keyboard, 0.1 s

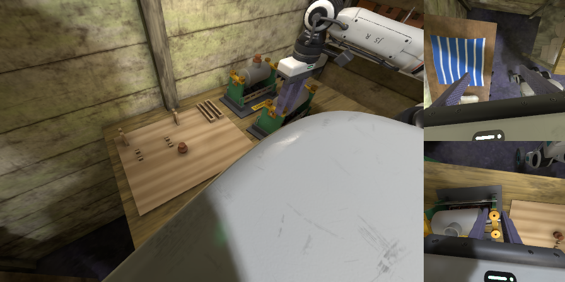R 234 369 445, 0 100 0, -87 0 -49, 34. L -561 236 -88, 0 100 0, 69 0 72, 128. Base. Head -46 50. Camera 531, 0 77 64, 100 0 0

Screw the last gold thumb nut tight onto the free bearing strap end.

R> x13
